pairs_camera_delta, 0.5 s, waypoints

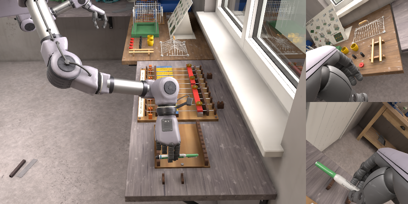R 64 176 959, 0 82 57, 8 56 -82, 8, tips 15 36 124, 21 59 125, 5 59 125, -12 43 55, -28 40 51. L -326 -467 1783, 1 85 53, -86 28 -43, 24, tips 15 -27 124, 22 -66 126, 5 -66 125, -11 -40 66, -27 -38 60. Base. Camera 743, -1 -85 -53

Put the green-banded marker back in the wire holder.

R: position x=-1 y=+47 z=+10 rotation rx=-2.3 ry=+1.2 rz=+1.2 grip=-8 thumb thumb_x=+2 thumb_y=+17 thumb_z=-6 index index_x=-1 index_y=-10 index_z=-4 middle middle_x=+0 middle_y=-8 middle_z=-4 ring ring_x=+0 ring_y=+0 ring_z=+0 little little_x=+0 little_y=+0 little_z=+0 | L: position x=+0 y=-1 z=+1 rotation rx=+0.0 ry=+0.0 rz=+0.0 grip=-1 thumb thumb_x=+0 thumb_y=+0 thumb_z=+0 index index_x=+0 index_y=+0 index_z=+0 middle middle_x=+0 middle_y=+0 middle_z=+0 ring ring_x=+0 ring_y=+0 ring_z=+0 little little_x=+0 little_y=+0 little_z=+0 | base forward=+0 left=+0 turn_left=+0.0
